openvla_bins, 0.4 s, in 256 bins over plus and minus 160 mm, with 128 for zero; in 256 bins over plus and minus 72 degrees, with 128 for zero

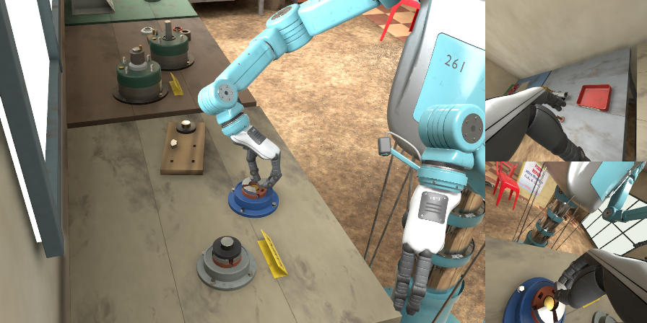R 48 41 1132, 1 83 56, 89 25 -39, 12, tips 15 33 125, 21 60 126, 5 59 125. L 241 165 714, -3 82 58, 32 -54 78, 96, tips 15 12 123, 21 -106 124, 4 -106 125. Base. Camera 760, 3 -82 -58

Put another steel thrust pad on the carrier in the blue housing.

128 135 133 128 129 128 0 128 128 128 128 128 128 128 128 128 128 128 128 128 128 128 255 128 128 128 128 128 128 128 128 128 128 128 128
